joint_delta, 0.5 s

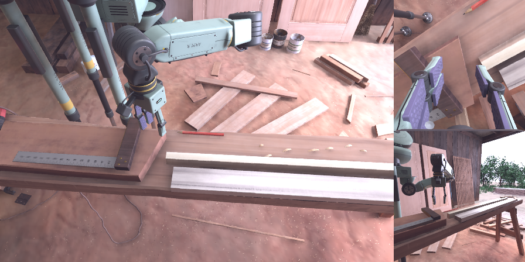R joints 18 106 67 116 66 103 -18, 301 -384 112, 2 0 -100, 85 -53 2, 48. Torso joints 558. Camera 455 -812 646, -5 61 -79, 100 7 0

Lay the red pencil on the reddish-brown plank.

R405501496519491491786489 T499
